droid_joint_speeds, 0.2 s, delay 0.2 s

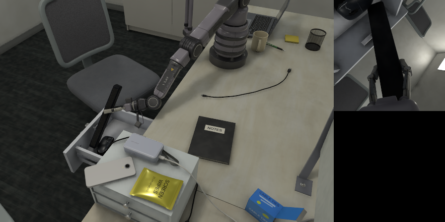R joints 62 105 26 -113 51 -12, 208 -690 174, -31 -93 -19, 76 -36 54, 50. Camera 1113 -743 996, -68 24 -69, 34 94 -1

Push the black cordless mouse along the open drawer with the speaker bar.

[-0.12, -0.17, 0.31, -0.04, -0.02, 0.00, 0.73]
